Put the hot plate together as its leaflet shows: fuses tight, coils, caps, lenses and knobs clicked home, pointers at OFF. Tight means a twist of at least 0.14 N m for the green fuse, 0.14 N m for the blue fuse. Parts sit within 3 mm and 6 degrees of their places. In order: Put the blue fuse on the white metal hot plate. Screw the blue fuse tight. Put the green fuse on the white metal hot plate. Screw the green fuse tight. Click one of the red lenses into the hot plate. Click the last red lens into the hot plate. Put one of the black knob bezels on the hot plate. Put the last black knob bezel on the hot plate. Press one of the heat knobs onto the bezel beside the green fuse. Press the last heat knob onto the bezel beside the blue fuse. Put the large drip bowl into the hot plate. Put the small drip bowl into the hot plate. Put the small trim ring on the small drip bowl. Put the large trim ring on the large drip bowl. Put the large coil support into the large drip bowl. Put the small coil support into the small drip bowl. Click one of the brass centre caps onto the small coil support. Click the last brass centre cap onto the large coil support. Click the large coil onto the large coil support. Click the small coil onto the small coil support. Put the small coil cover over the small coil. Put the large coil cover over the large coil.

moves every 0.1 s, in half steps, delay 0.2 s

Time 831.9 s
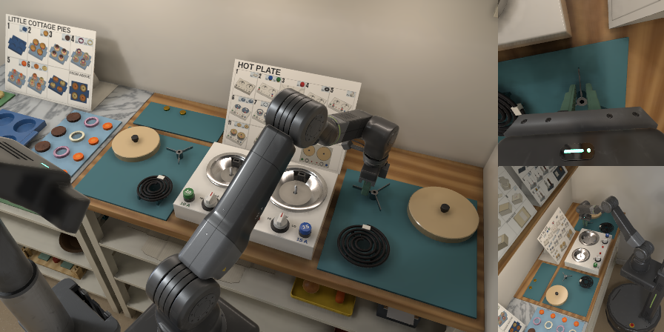C545 R588752470500600500543500590018e523644426

R497498499500500500482
hold
hold
hold
hold
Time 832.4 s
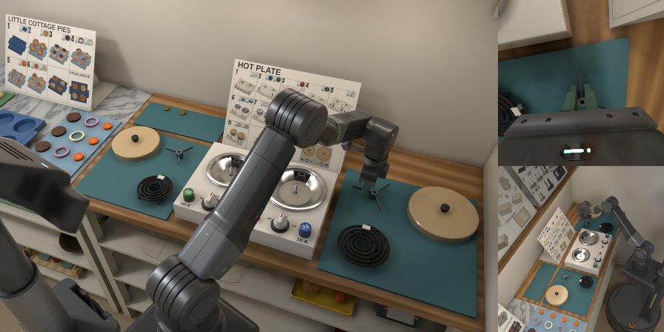C545 R588752470500600500543500590002e523644426

hold
R500482500
R500464500
R499446498
R497442497
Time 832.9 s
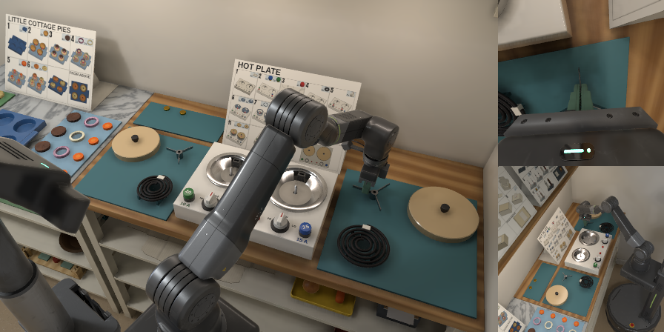C545 R588749471500600500543500590002e522642425

R497462499
hold
R500498500
hold
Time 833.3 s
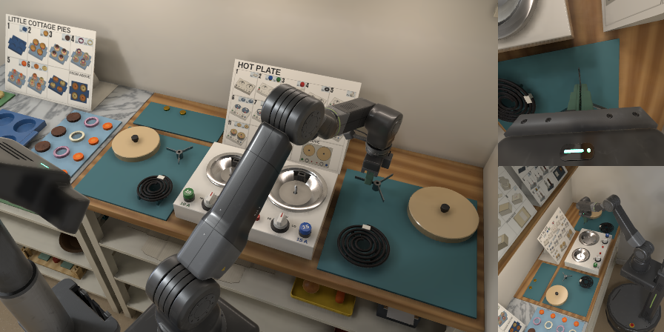C545 R588741470500600500543500590002e521639423

R495494498
R471482499500504500500
R445466499500508500500
R420460496500514500500
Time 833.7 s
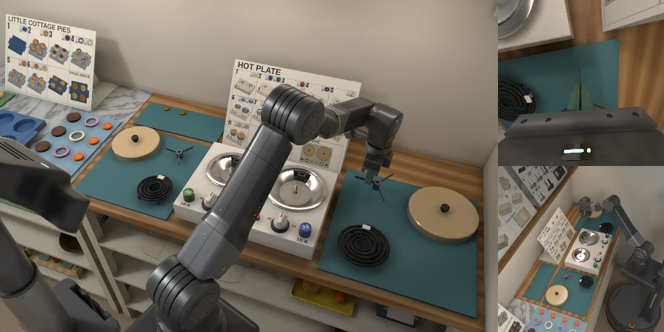C545 R586740470500600500544500590002e519637422

R405464496500522500500
R399468496500526500500
R399468496500524500500
R399468496500524500500
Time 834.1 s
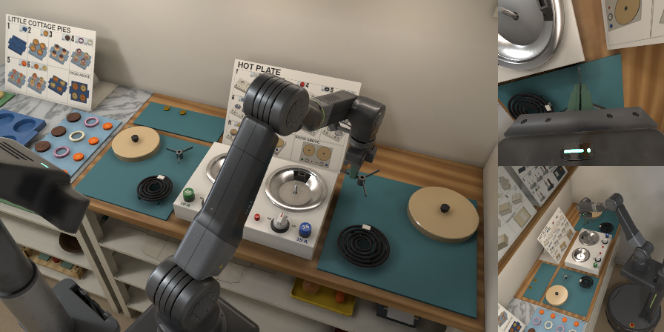C545 R567732470500600500557499582002e506626418

R399468496500524500500
R399468496499526503500
R401470495499524503500
R403486496500518500500
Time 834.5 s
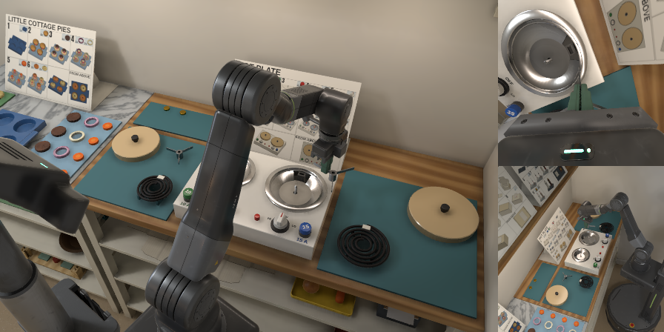C545 R546726469501600500571499570002e493616412

R412504497500512500500
R445526497501508502500
R480540498
R497530499
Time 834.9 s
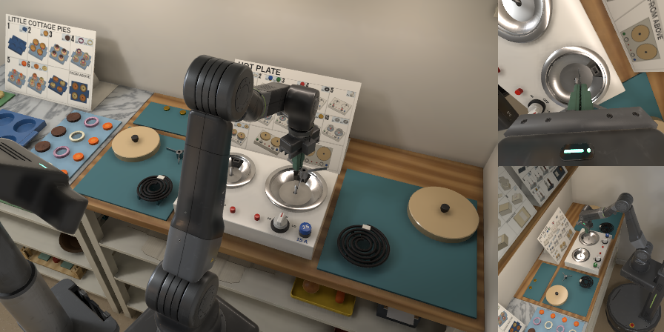C545 R529725469501600500578499563002e484613409

hold
hold
hold
hold
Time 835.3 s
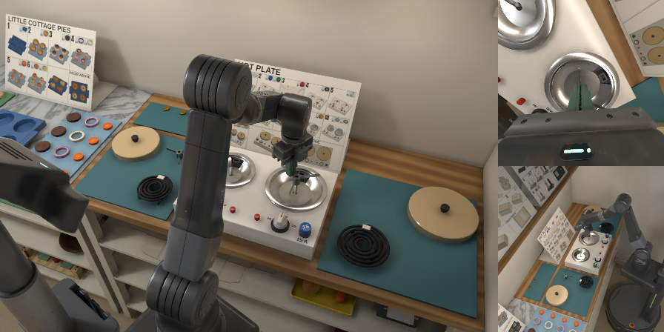C545 R528730469500600500578500562002e485614411

hold
R501498497
hold
R501498497
hold
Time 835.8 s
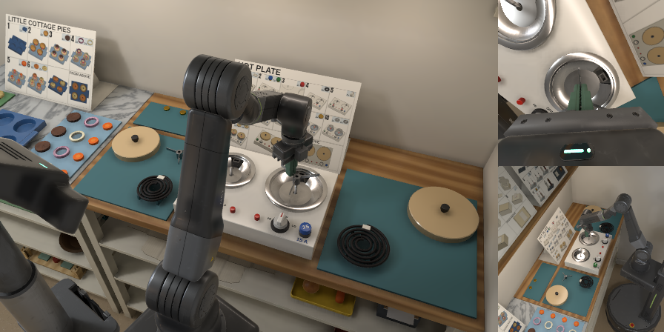C545 R528730469500600500578500562002e485614411

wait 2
R498508496
R498518496
R499522498
R499522498
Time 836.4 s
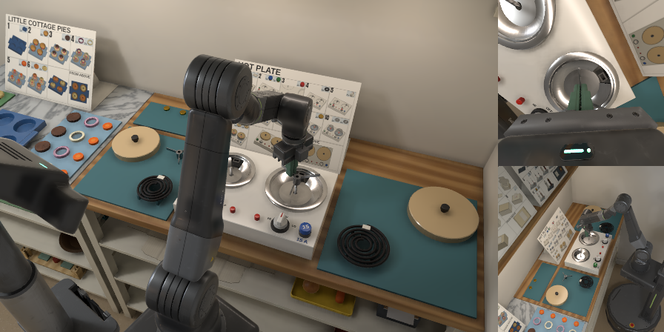C545 R529732469500600500578500562002e485614412

R499524498
R499524498
R499522498
R499522498
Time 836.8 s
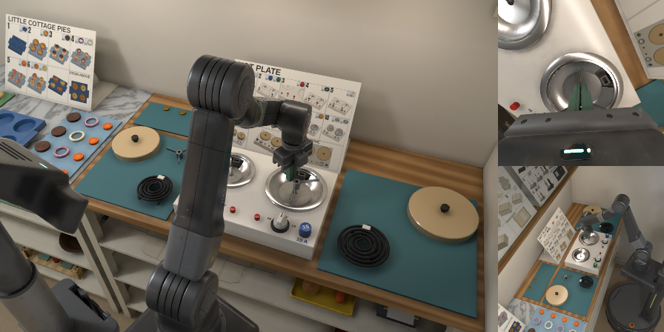C545 R529737469500600500578500562002e487616415

R498516496
R499508498
R499502498
R499500498500498500500
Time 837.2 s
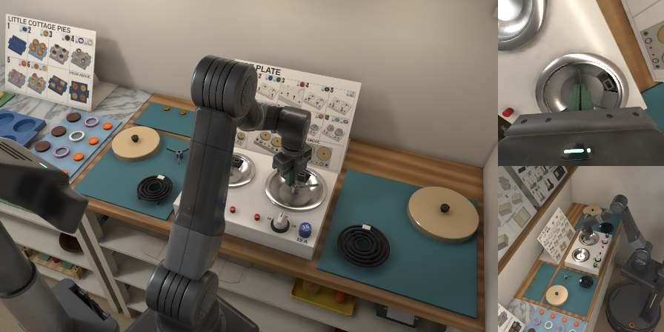C545 R529741469500600500578500562002e488618417

hold
hold
hold
R500498500500500500514
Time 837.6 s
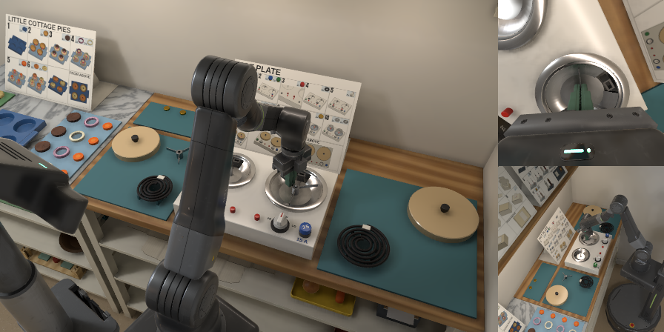C545 R529741469500600500578500563002e488618417

R500498500500500500513
R499498498
hold
hold
hold
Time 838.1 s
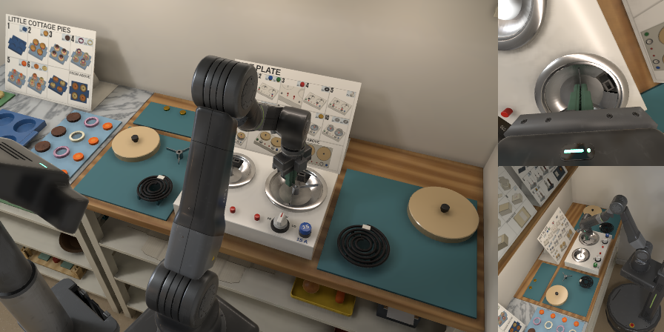C545 R529741469500600500578500563015e488618417

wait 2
R499472498
R499450498
R498460496
R499486498
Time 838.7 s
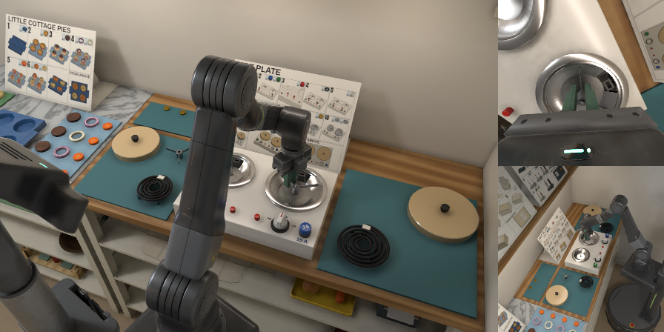C545 R529738469500600500578500563015e486616414

R500498500
hold
hold
B498505500
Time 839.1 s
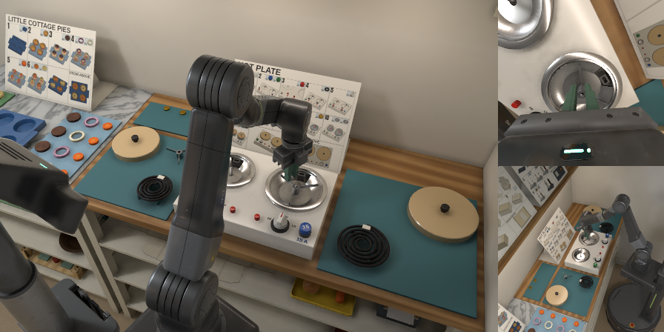C545 R529734469500600500578500563015e486615413

B496514500
B493525500
B490535500
B486544500
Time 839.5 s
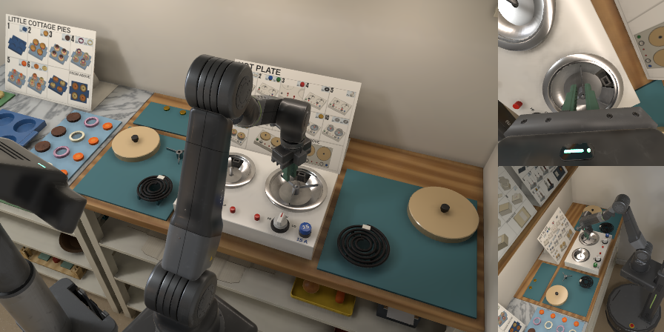C545 R525734470500600500578500563015e481615415

B484551500
B483557500
B482562500
B481565499
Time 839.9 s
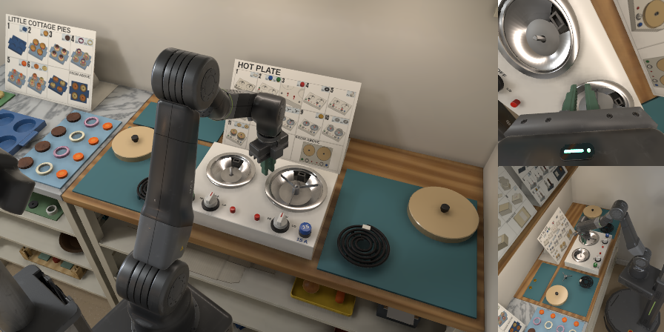C545 R503734479500600500578500563015e460615423

B480566499
B480565500
B481562500
B483558500
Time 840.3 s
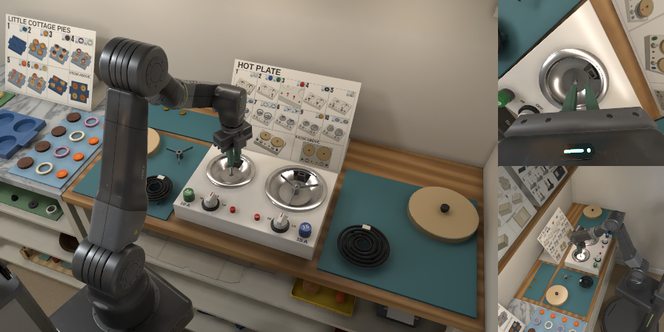C545 R476734490500600500578500563015e433615434

B484553500
B486546500
B489538500
B492528500
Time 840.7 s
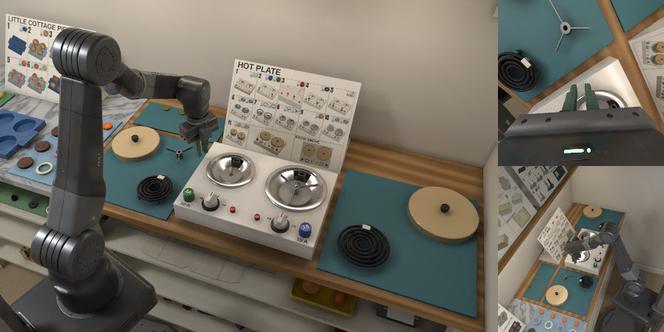C545 R456734498500600500578500563015e411615443

B494518500
B497508500
hold
hold
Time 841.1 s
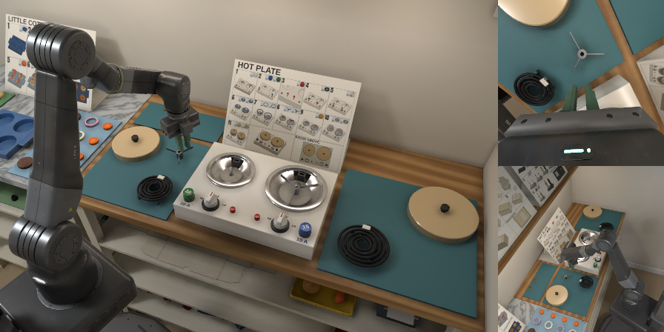C545 R445734502500600500578500563015e402615446

hold
hold
hold
hold
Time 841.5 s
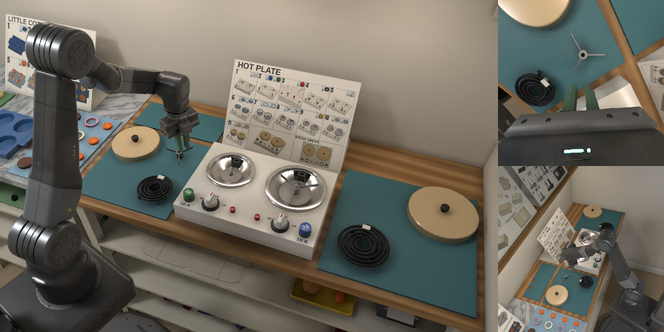C545 R445734502500600500578500563015e403615446

R487510512500488500504
R475524528500476500500
R468530537500468500500
R468530537500464500500
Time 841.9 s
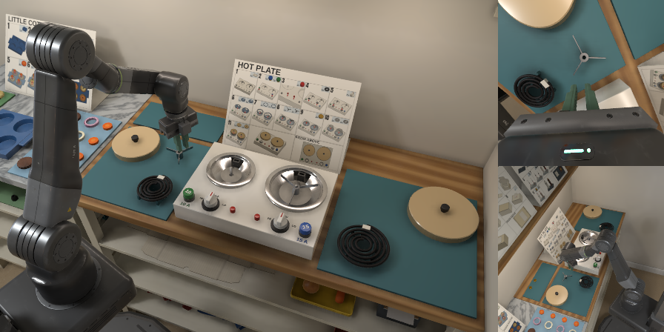C545 R442738506500600500570500571015e402617449

R468530537500464500500
R468530537502464499500
R472526533502472499500
R476520525500480500500
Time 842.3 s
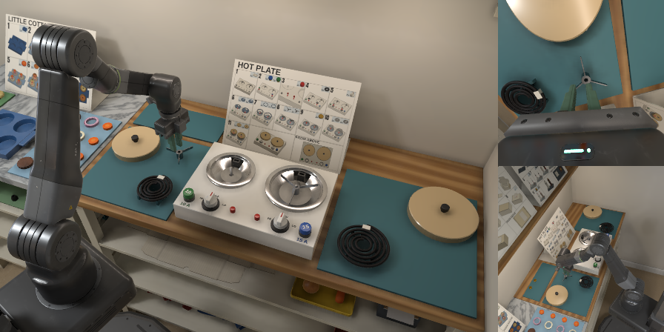C545 R436744513500600500551500586019e400621456

R486512512
hold
R501498497
hold
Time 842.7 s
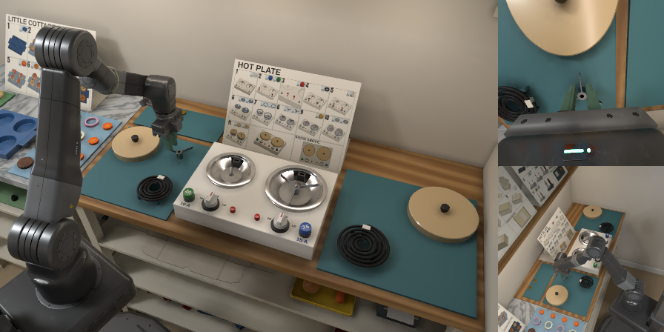C545 R433747517500600499543500590019e399623460

hold
hold
R499512498
R501526497
R501526497
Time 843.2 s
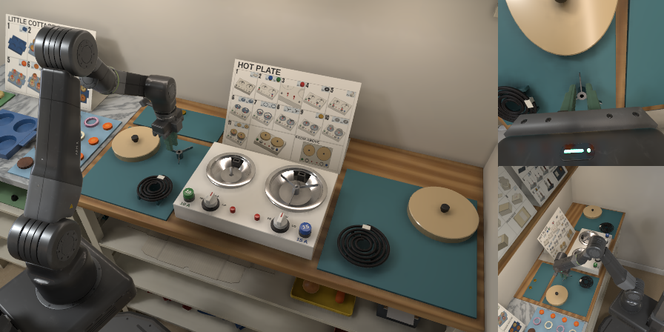C545 R433748517500600500544500590019e399624460

R501516497
R499506498
hold
hold
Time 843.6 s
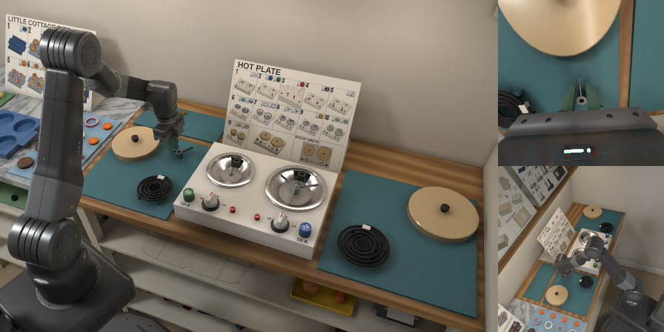C545 R433752517500600500544500590019e400626462

R499498498500498500482
hold
hold
hold
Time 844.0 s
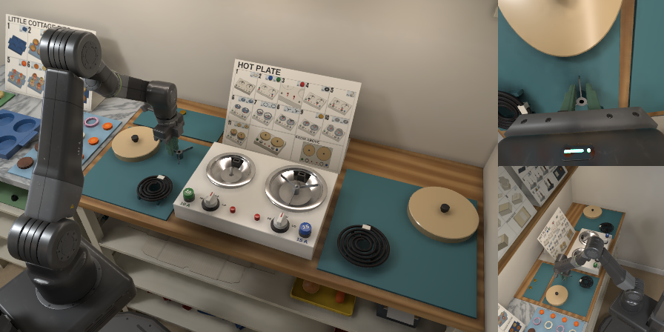C545 R433752517500600500543500590019e400626462

hold
hold
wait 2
R500482496
R500464496
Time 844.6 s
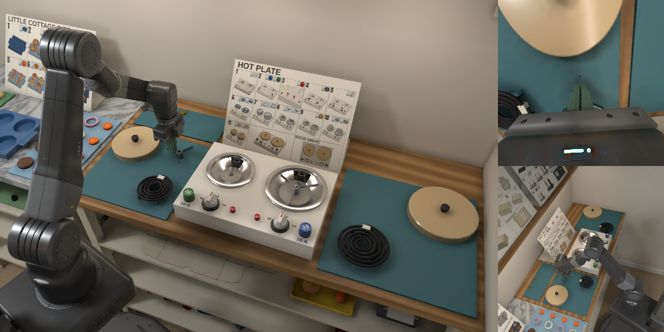C545 R433752517500600500543500590002e400626462

R499448498
R499446498
R500462500
hold
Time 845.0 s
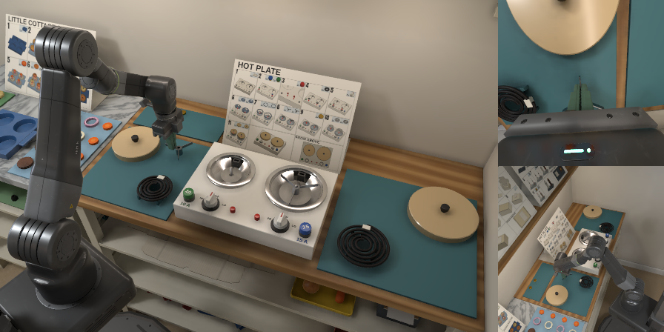C545 R433744517500600500543500590002e398621457

R499498498
hold
hold
hold
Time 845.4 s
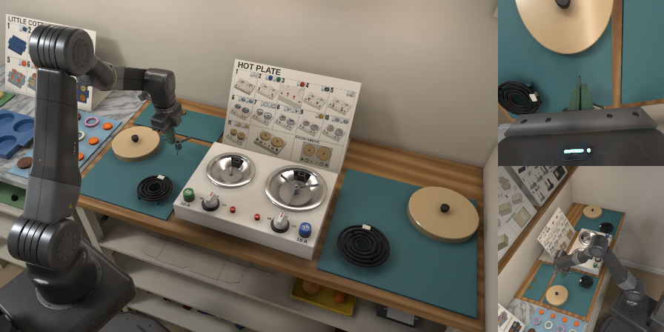C545 R433741517500600500543500590002e398621457

R527478482500506500500
R555460465500512500500
R577454451503520501500
R585460444500526500500
R592462441500530500500
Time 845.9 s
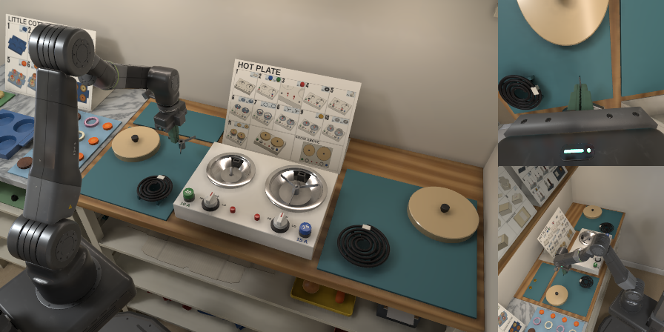C545 R440736512500600500548500588002e402618451

R593462442500530500500
R593462442500530500500
R590466441499528498500
R590476441499524498500
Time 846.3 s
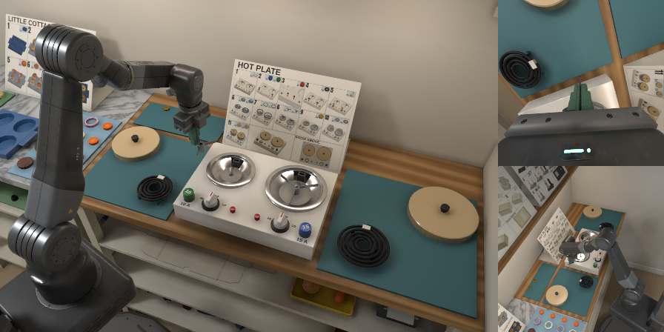C545 R463727499499600500568500573002e410616443

R586492445499520498500
R557520464
R520542485
R501532497500500500500
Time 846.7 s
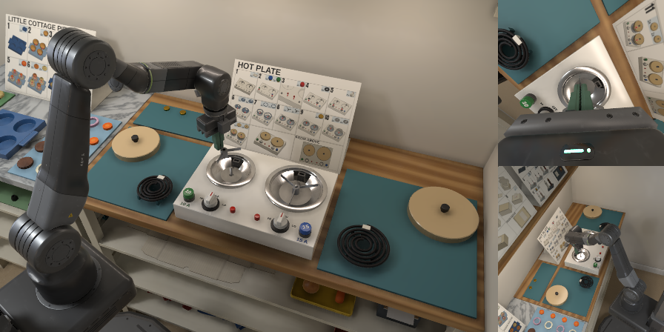C545 R479725489500600500578500563002e418617440

R497510499
hold
hold
R498500501
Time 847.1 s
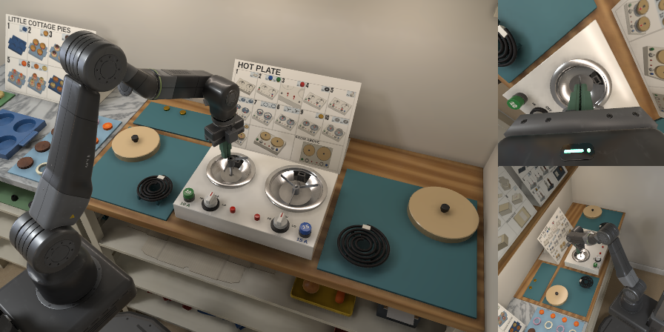C545 R480730488500600500578500563002e419618441

hold
hold
R498500501
hold
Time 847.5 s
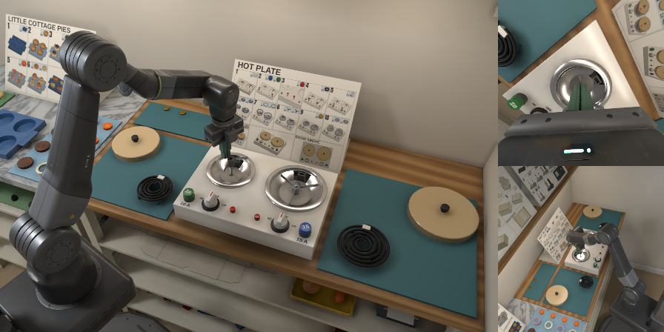C545 R480730488500600500578500563002e419619442

R497498499
hold
hold
R497506497
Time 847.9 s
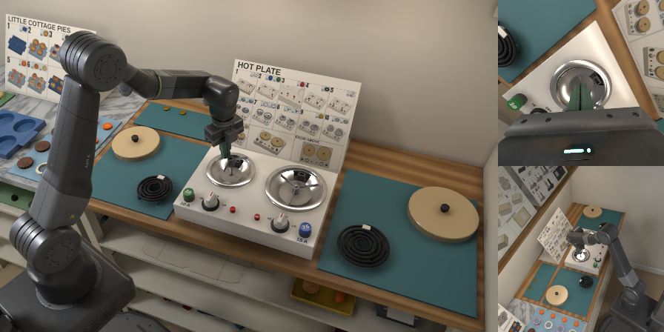C545 R480730488500600500578500563002e419619442

R498516496
R498522496
R499522498
R497522499
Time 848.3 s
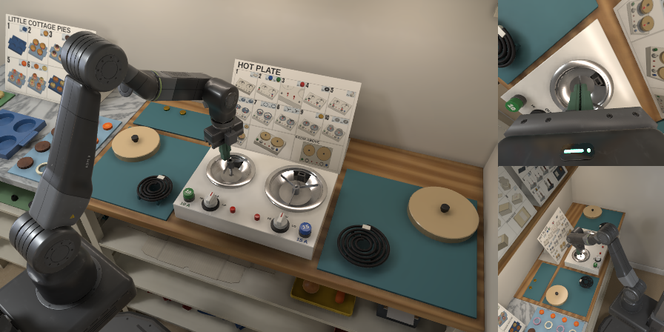C545 R480734488500600500578500563002e420620443

R497524499
R499524498
R499522498
R499516498
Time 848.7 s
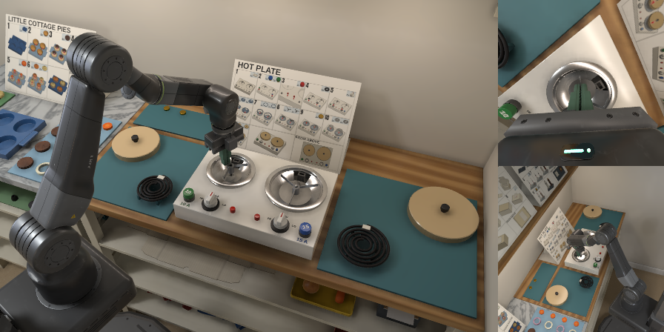C545 R480739488500600500578500563002e422621445

R497510499
hold
R497500499500502500500
hold
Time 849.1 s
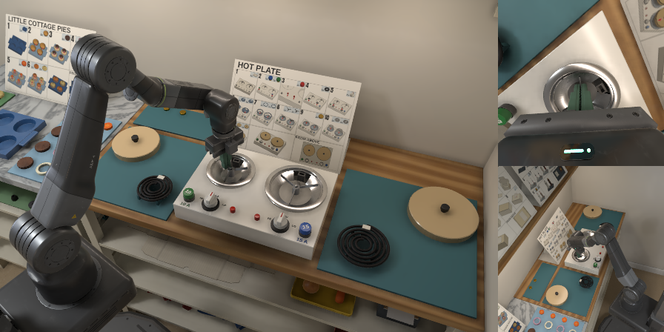C545 R480741488500600500578500563002e423622446

R499500498500500500500
hold
hold
R497498499500500500514
R497498499500500500513
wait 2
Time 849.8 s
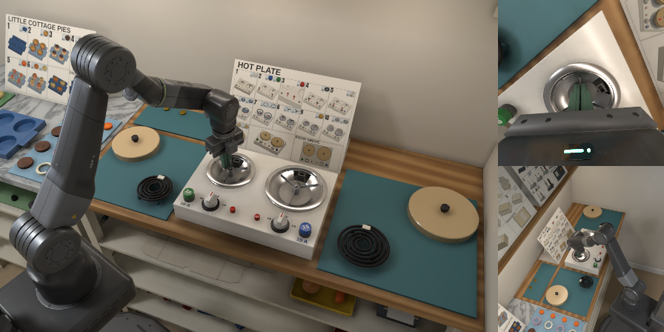C545 R480741488500600500578500562005e423622446

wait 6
R499498498
hold
R499496498
hold
R499498498
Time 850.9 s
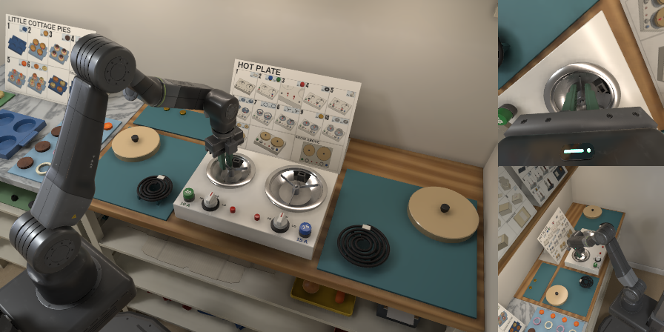C545 R480741488500600500578500562015e423622445

R497494499
R493470505
R485448517500500500522
R469458545
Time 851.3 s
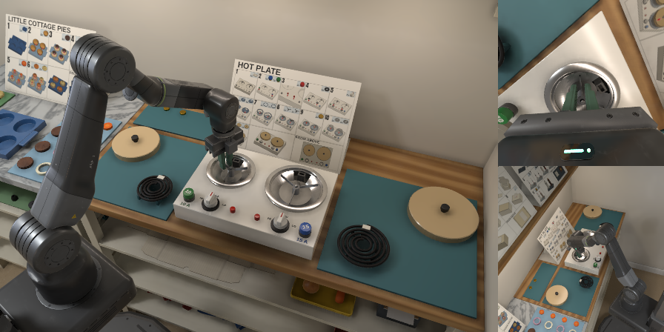C545 R479738488500600500578500562015e422621445

R452482572
R441496587
R439500588
R441498587
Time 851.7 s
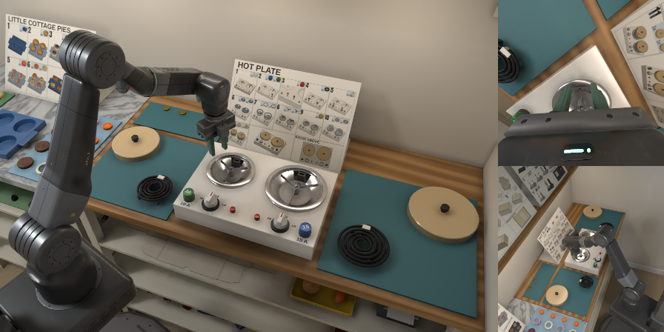C545 R469733504500600500578500562037e416621449

R442500586
R441500587
R441500587
R441500587
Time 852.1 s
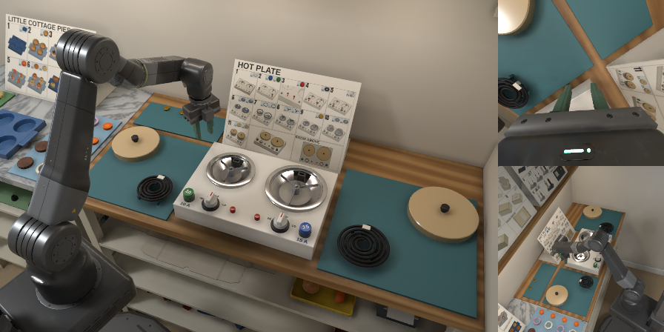C545 R458733521500600499578500562037e410625458

R442500584
R442500584
R442500586
R442500586
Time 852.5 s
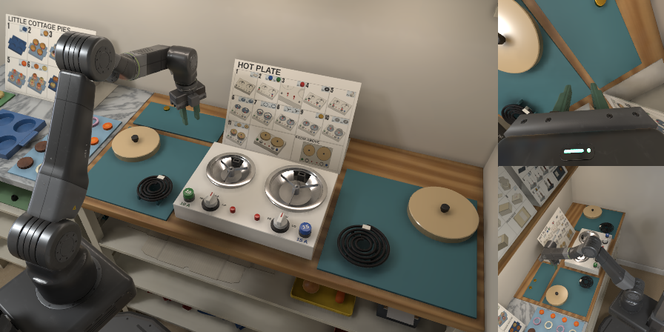C545 R444734542500600499578500562037e404632468

R442500586
R442500584
R442500584
R442502586
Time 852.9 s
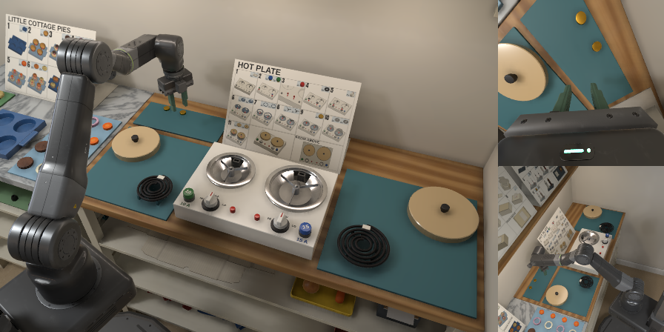C545 R433734559500600499578500562037e399642479

R444510584
R451530574
R460548560
R477556533
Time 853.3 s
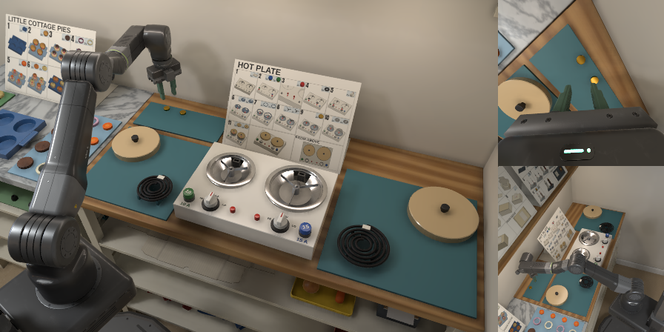C545 R421737577500600499578500562037e393659491

R491550510
R499526498
R501508497
hold
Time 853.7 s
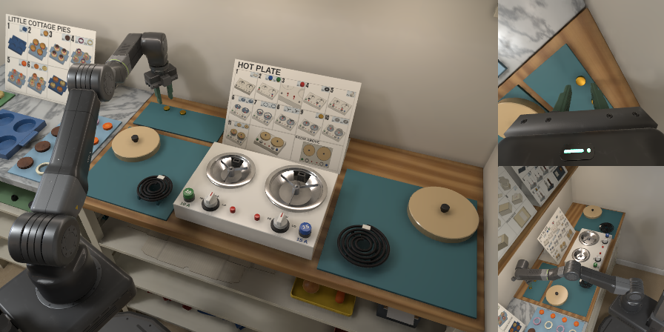C545 R418747581500600500578500562037e392667495

hold
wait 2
R500496496
R502496495
hold
